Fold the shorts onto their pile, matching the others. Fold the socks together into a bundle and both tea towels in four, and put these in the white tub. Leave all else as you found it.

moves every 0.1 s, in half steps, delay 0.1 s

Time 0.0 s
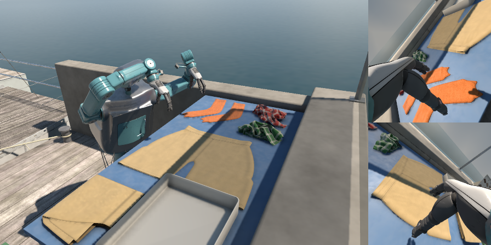C527 R469640577500600500563500422096t515488623i521606624m504606625e401604547 L516647655500600500437500578096t515512623i521394624m504394625e504653721

hold
R499496502 L500496500
R499486502e499492502 L499488502e508494494
R497474503e499484504 L497476503e511486493
R497464503498500499500e496474507 L497464503498500499500e510472495
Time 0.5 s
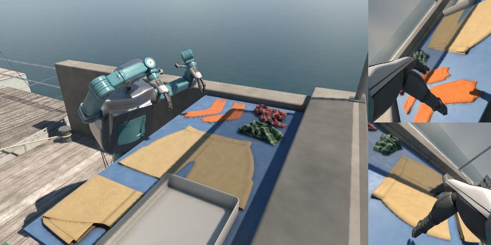C527 R469637578500600500563500422096t515488623i521606624m504606625e401602547 L516644655500600500437500578096t515512623i521394624m504394625e506652720

R498458501e493466510 L498456501e510464495
R499448502e492460514 L499448502e511454493
R499446502e490460514 L499446502e508450494
R500452500e490462512 L500454500e502454501
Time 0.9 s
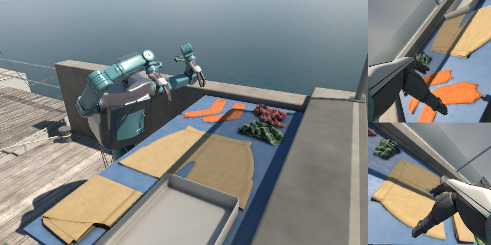C527 R468626578500600499563499422096t515488623i521606624m504606625e399594550 L515633656500600499437501578096t515512623i521394624m504394625e508643718

R501458498e491464510 L501458498e497456503
R500462500e491464510 L500462500e496458507
R500460500e491462510 L500460500e496458507
R500458500e490460512 L500458500e494454507
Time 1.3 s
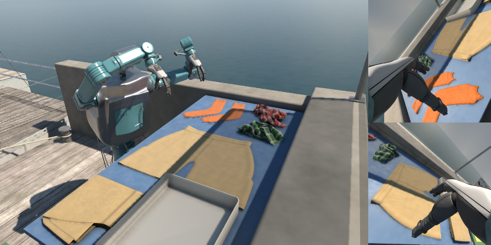C527 R468618578500600499563499422096t515488623i521606624m504606625e397588552 L515626656500600499437501578096t515512623i521394624m504394625e508635719

R500456500e490460512 L498456499e494452507
R500460500e491462510 L500460500e493454508
R501458498e490460512 L501456498e493452508
R501460498e491462510 L500458500e494454507
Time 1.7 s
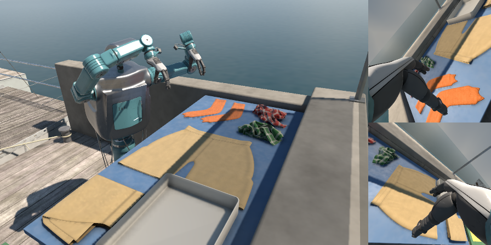C527 R468608578500600499563499422096t515488623i521606624m504606625e395577555 L515615656500600499437501578096t515512623i521394624m504394625e506623721

R500460500e493462510 L500460500e494456507
R502460501e493460510 L502458499e493454508
R502456499e492458512 L501456498e493450508
R501456498e493460510 L501456498e493450508
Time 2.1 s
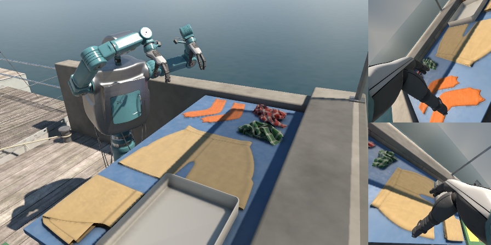C527 R468599578500600499563499422096t515488623i521606624m504606625e394568558 L515606656500600499437501578096t515512623i521394624m504394625e505612722

R501458498e493462510 L501458498e493452508
R502462499e493464508 L502462499e494454507
R502470499e494466507 L502470499e493460508
R501480498502500501500e495472503 L501478498e494470507
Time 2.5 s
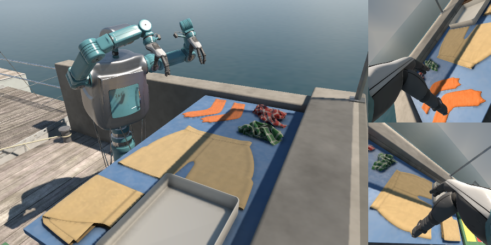C527 R469592578500600499563499422096t515488623i521606624m504606625e393563559 L516599655500600499437500578096t515512623i521394624m504394625e504605723

R501492496 L501490498502500501500
hold
L502500499500500500500
hold
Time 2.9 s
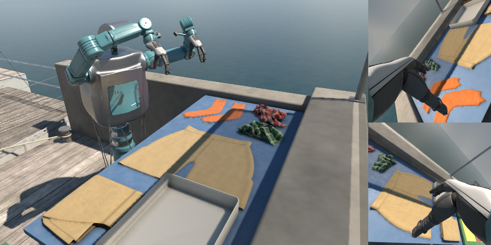C527 R469591577500600500563501422096t515488623i521606624m504606625e392559560 L516597655500600500437499578096t515512623i521394624m504394625e503600724

hold
hold
B503498504
B510493512
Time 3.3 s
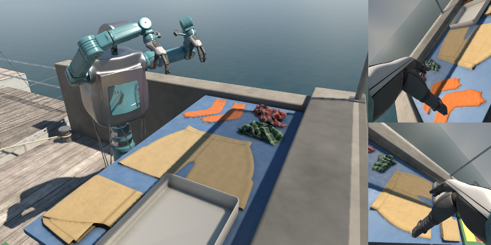C527 R469590577500600500563500423096t515488623i521606624m504606625e392559559 L516597655500600500437500578096t515512623i521394624m504394625e503601724

B520486523
B530480533
B538476542
B544472549
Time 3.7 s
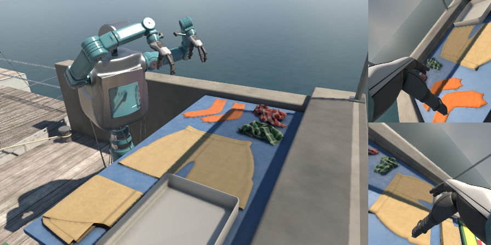C527 R476590573500600500569500428096t515488623i521606624m504606625e399559551 L517597654500600500431500572096t515512623i521394624m504394625e499601722

B549469555
B553467559
L501500498 B555466561
B555466561
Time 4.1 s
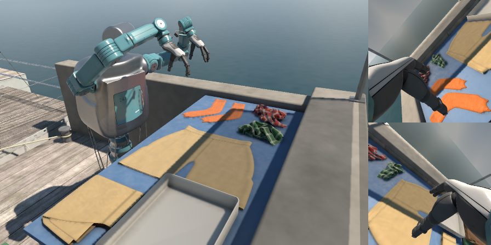C527 R496590563500600500582500442096t515488623i521606624m504606625e427559525 L520597651500600500418500558096t515512623i521394624m504394625e489601714

B553467559
B549470555
B544473549
B537477542
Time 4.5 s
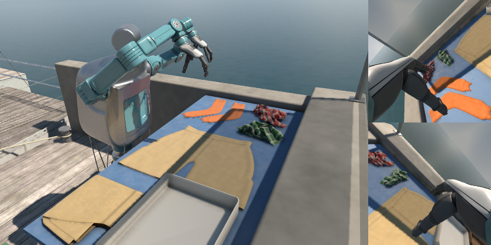C527 R513590558500600500590500456096t515488623i521606624m504606625e447559512 L523597649500600500410500544096t515512623i521394624m504394625e483601707

B528481533
B519487523
B510493512
hold
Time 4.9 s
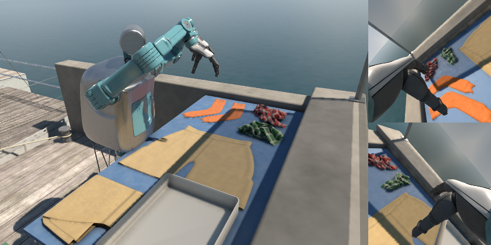C527 R523590557500600500593500464096t515488623i521606624m504606625e465559504 L525597648500600500407500536096t515512623i521394624m504394625e479601702

hold
hold
hold
hold
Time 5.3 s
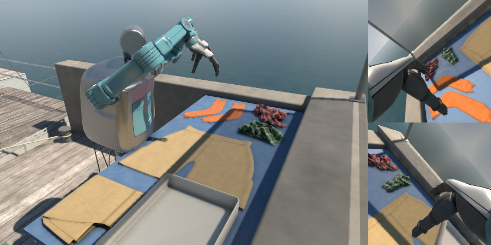C527 R523590558500600500593500464096t515488623i521606624m504606625e465559504 L525597648500600500407500536096t515512623i521394624m504394625e479601702

hold
hold
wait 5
R502504494t500505501i500495501m500495500e501500498 L501510498t500496501i500505501m500505500e505512497
R502508488500502500500t500510501i500490501m500489500e498504487 L499520498500502500500t500490501i500510501m500511500
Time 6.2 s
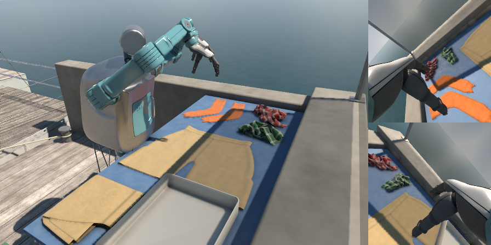C527 R523590557500600500593500464096t515488623i521605624m504606625e465559503 L525597648500600500407500536096t515512623i521395624m504394625e479601702

R502514478t500511501i500488501m500488500 L499530496t500490501i500512501m500512500
R502518471500502500500t500513500i500488500m500488500 L500542494500502500500t500487500i500512500m500512500
R504524466500504500500t500512500i500489500m500488500 L501554490500504500500t500488500i500511500m500512500
R506528460500504500500t500512500i500489500m500488500 L502564488500504500500t500488500i500511500m500512500
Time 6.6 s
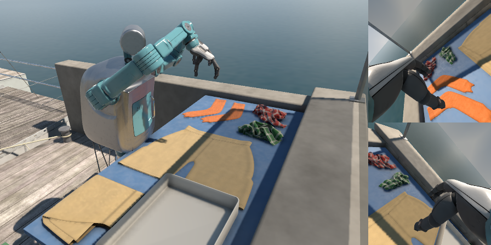C527 R523593553500600500593500463077t515500624i521592626m504593625e465561500 L525603647500600500407500537078t515500624i521408626m504407625e480607702

R509532450500506500500t500513500i500489500m500488500 L502572486500506500500t500487500i500511500m500512500
R508536444500506500500t500504500i500499500m500499500 L503578482500506500500t500496500i500502500m500501500
R509538442500506500500t501515498i500492499m500496499 L507580477500506500500t501485498i500509499m500504499
R509538442500506500500t500501500i500496500m500496500 L507578475500506500500t500499500i500504500m500504500
